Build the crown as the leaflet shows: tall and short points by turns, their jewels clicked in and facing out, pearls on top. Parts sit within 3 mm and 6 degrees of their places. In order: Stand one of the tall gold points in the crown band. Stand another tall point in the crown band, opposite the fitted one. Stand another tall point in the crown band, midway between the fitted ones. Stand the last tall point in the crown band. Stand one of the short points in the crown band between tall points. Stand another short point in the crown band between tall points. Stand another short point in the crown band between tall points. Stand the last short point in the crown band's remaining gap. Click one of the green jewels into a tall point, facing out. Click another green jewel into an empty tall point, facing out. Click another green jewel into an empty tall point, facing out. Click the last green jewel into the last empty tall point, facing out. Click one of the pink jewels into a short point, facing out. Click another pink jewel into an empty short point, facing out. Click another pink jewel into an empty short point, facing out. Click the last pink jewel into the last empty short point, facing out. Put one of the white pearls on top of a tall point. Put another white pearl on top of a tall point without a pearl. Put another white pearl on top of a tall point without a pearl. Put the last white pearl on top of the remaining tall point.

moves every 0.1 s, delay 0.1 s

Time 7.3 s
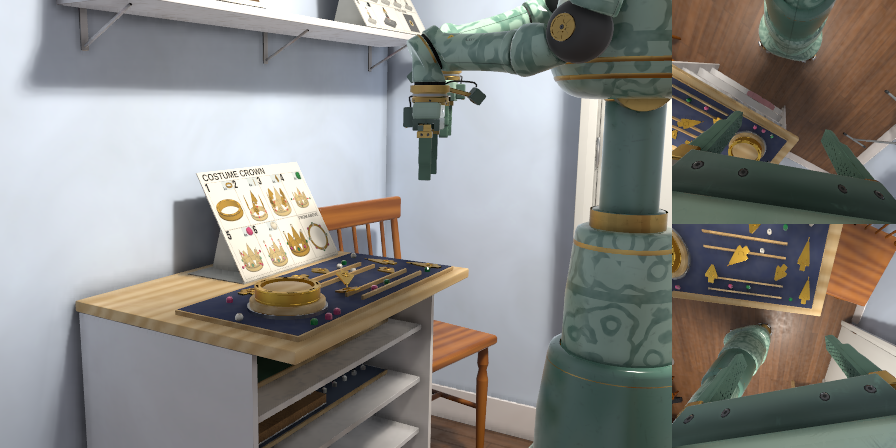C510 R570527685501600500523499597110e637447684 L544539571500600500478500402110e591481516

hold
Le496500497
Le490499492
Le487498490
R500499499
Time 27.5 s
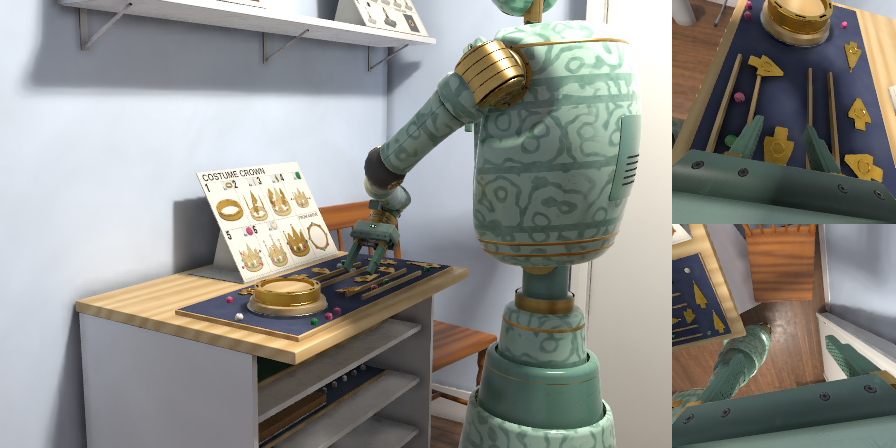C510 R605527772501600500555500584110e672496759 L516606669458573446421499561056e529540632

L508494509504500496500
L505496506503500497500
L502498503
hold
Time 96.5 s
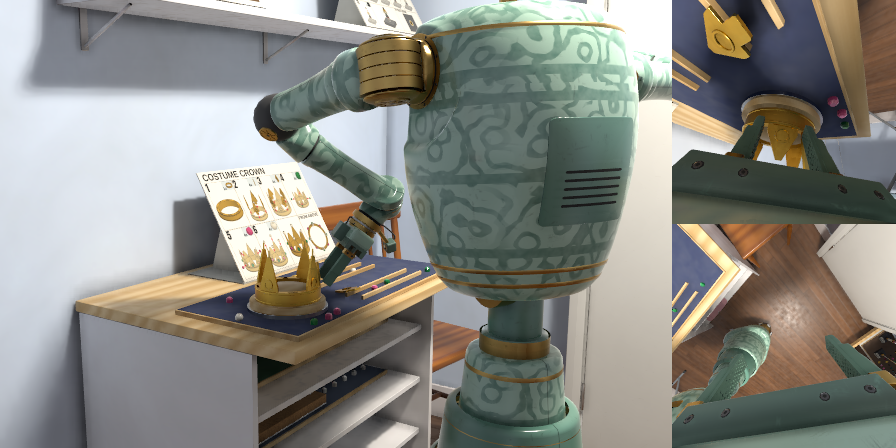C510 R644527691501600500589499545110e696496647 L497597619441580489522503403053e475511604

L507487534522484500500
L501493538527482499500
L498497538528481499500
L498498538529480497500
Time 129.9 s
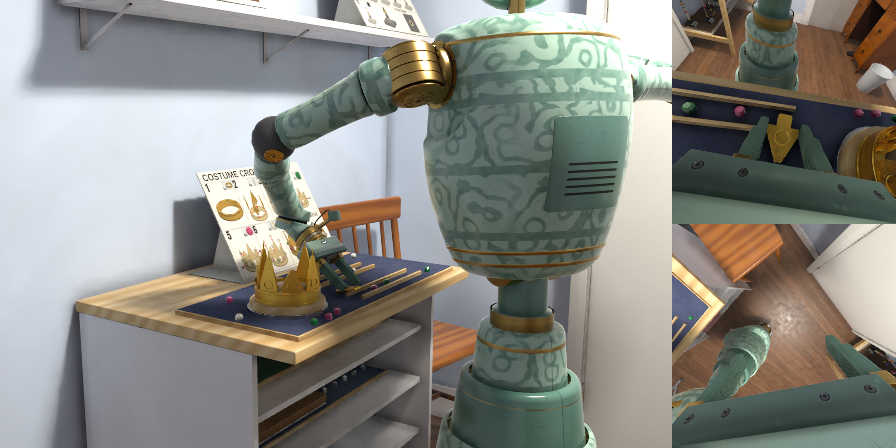C510 R657527728501600500589500545110e708496683 L511607639562562452438501421043e471524612

L487471510515520489500
L483474513519526486500
L482479514520529483500
L482483513520531482500
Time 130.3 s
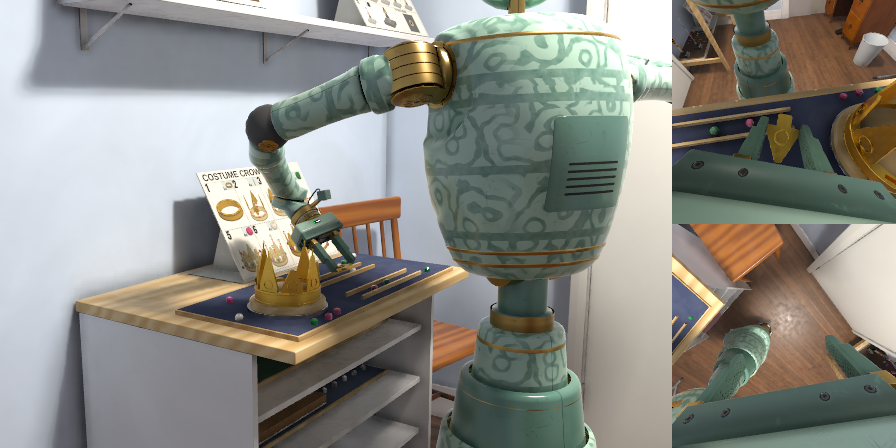C510 R657527728501600500589500545110e708496683 L505595643556564448419529449043e469519613

L483486511519531482500
L484488509519531481500
L484490507518531481500
L485493505517531480500
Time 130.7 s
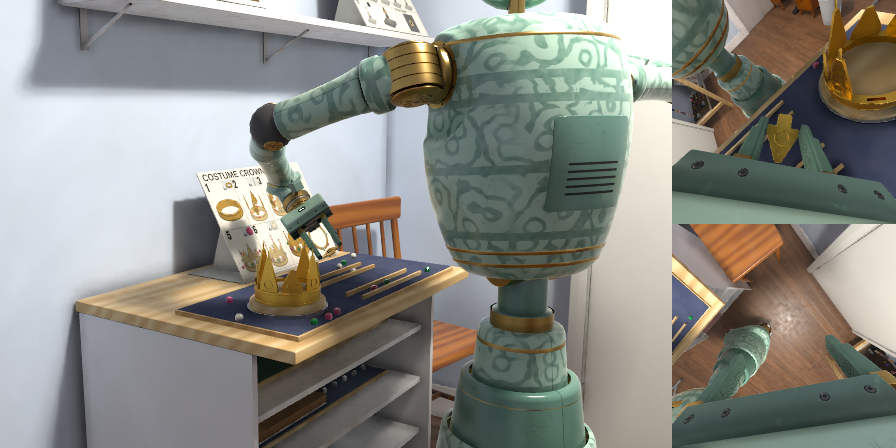C510 R657527728501600500589500545110e708496683 L498589648550565443419558495043e470519616

L485495503517531479500
L486496501516532479500
L487497499515532478500
L487498496514531477500
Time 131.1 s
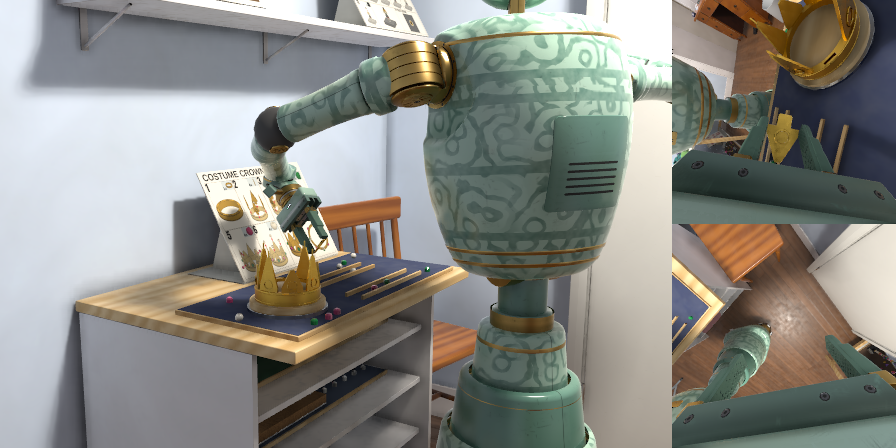C510 R657527728501600500589499545110e708496683 L491586650541566437457575550043e473521619

L487498495513531477500e501499503
L487499493512531477500e500493504
L487499492511531476500e499493503
L488499490511531475500e497493500
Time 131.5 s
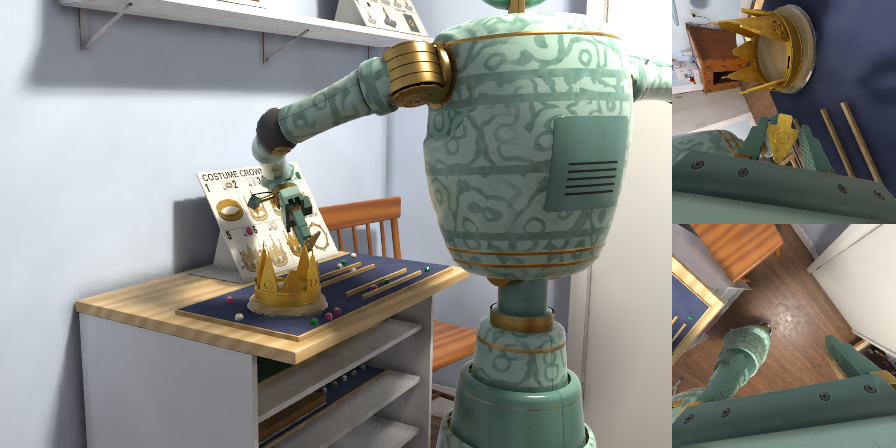C510 R657527728501600500589500545110e708496683 L486586648534565432507571571043e473521619

L488499487510531474500e496494497
L487499485509530474500e495494495
L487500483508529474500e494495493
L488501482506528475500e494495492
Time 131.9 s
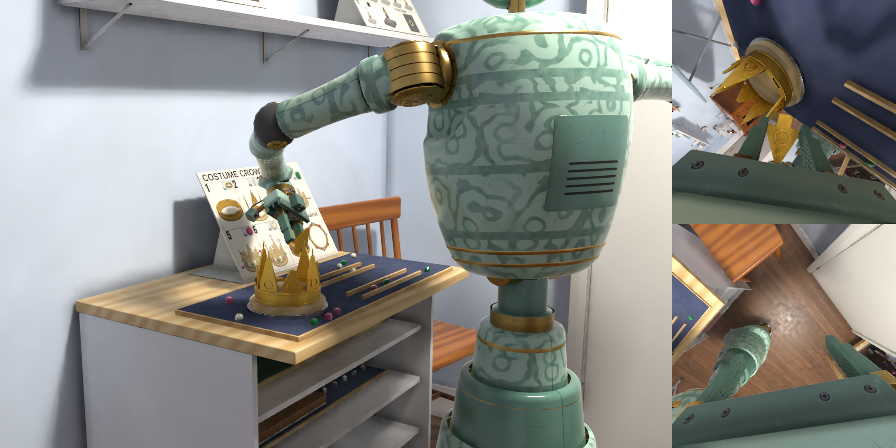C510 R657527728501600500589500545110e708495683 L480586642526563427563546563043e472518618

L489501482505525477500e494496492
L491502483504522480500e495498492
L493505485503518483500e497500493
L495510487502513487500
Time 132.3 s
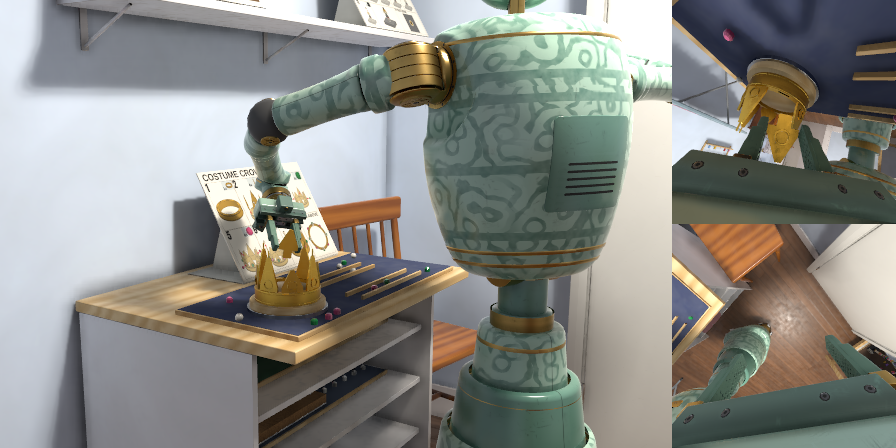C510 R657527728501600500589500545110e708496683 L475587634518561423594511531043e469516614

L497514490501508492500
L499513493501504496500
L501510496
L501505498
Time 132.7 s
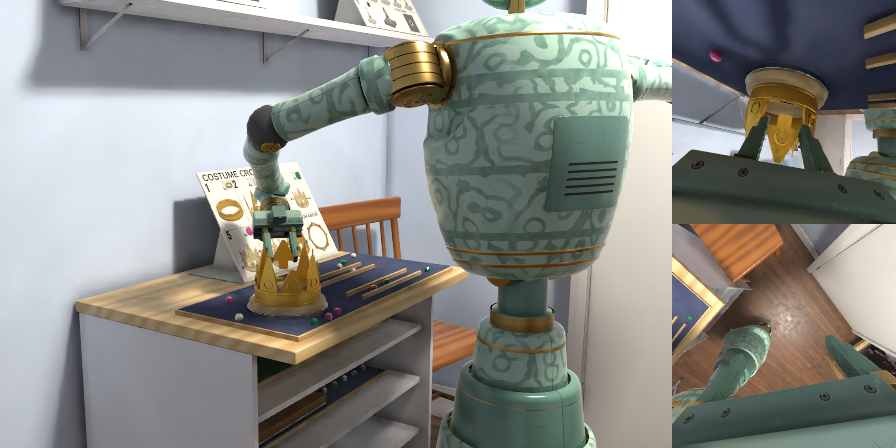C510 R657527728501600500589500545110e708496683 L474592630517560422598500521043e469520612

L500501499
hold
hold
hold
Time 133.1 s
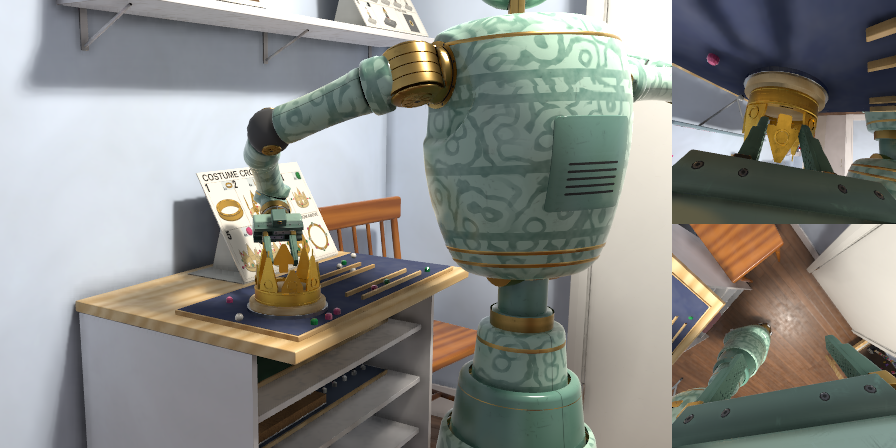C510 R657527728501600500589500545110e708496683 L474593630517561422598500521043e469521612

L499501500500498500500
L498503499500497500500
L499505499
L500506500
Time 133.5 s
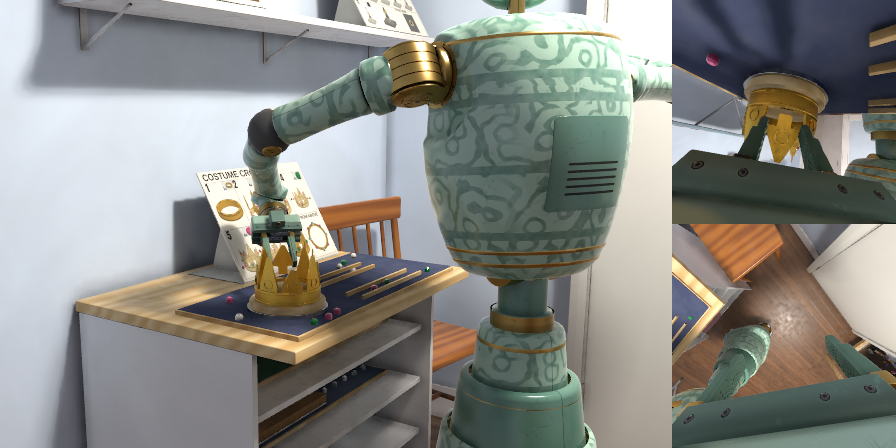C510 R657527728501600500589500545110e708496683 L473594630519560423597500524043e470521612

L500505500
L500505500
L500504500
L500504499
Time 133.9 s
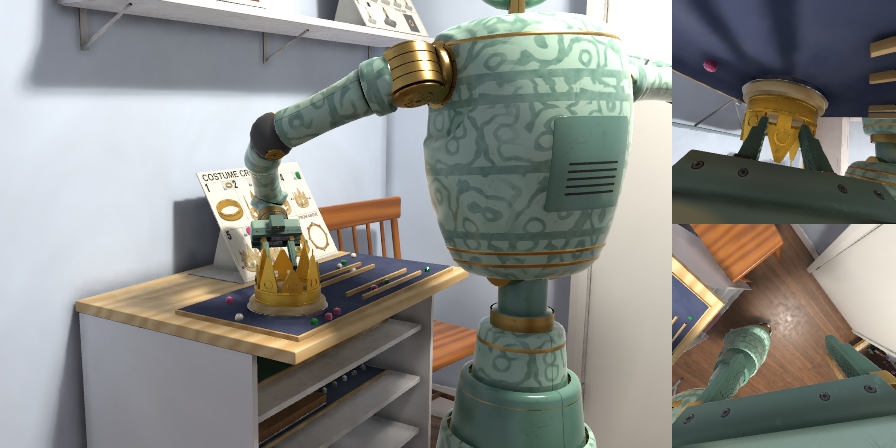C510 R657527728501600500589500545110e708496683 L473597630519560423597500524043e471523612

L500503499
L500502500
hold
hold
L500503500
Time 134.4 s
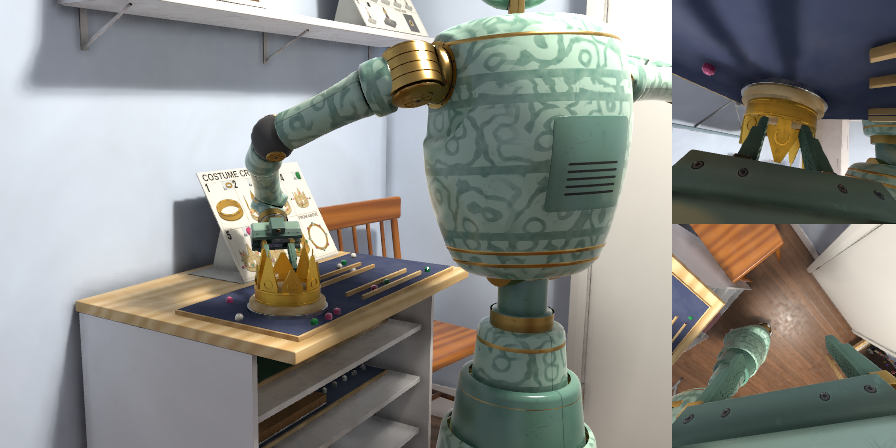C510 R657527728501600500589500545110e708496683 L473598630519560423597500524043e471524613

L500506500
L500507500
L500505500
L500503500
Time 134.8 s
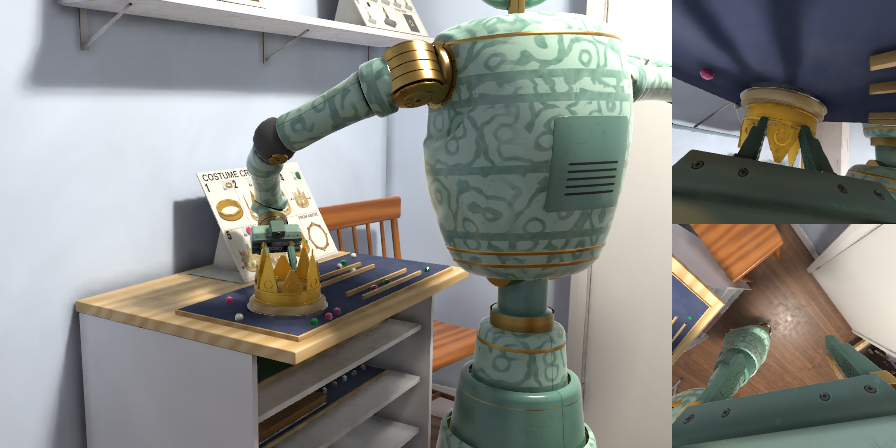C510 R657527728501600500589500545110e708496683 L473600630519560422597500524043e472526613

L500502500500500501510
hold
hold
hold
